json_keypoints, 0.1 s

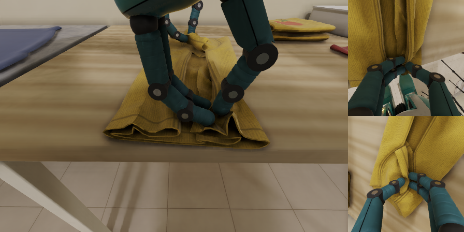R 581 -29 819, -7 -38 -92, -33 88 -34, 7, tips 0 -11 145, 12 13 148, -12 13 148. L 300 -39 808, -6 -35 -93, -16 -92 35, 0, tips 0 8 143, 12 -11 146, -12 -8 145. Base. Head 0 40. Camera 178 0 896, 76 0 -64, 0 -100 0
{"right": {"points": [589.3, 16.8, 929.5, 585.0, -41.0, 823.6, 576.1, -17.5, 814.5], "thumb": [0.0, -10.5, 145.0], "index": [11.5, 13.4, 147.5], "middle": [-11.5, 13.2, 147.7]}, "left": {"points": [307.0, 3.1, 920.4, 298.4, -48.1, 811.7, 301.6, -29.7, 804.6], "thumb": [0.0, 7.5, 142.9], "index": [11.5, -10.7, 146.2], "middle": [-11.5, -7.8, 145.2]}, "base": [0.0, 0.0, 0.000], "head": [0.002, 0.700]}

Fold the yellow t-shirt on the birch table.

{"right": {"points": [589.2, 17.1, 929.5, 602.5, -87.5, 841.7, 558.3, 29.6, 796.4], "thumb": [0.0, -64.5, 146.1], "index": [11.5, 67.4, 146.5], "middle": [-11.5, 67.2, 146.7]}, "left": {"points": [307.0, 3.1, 920.3, 291.1, -90.7, 828.1, 309.0, 12.9, 788.2], "thumb": [0.0, 56.5, 146.9], "index": [11.5, -57.7, 147.2], "middle": [-11.5, -52.5, 148.0]}, "base": [0.0, -0.1, 0.000]}
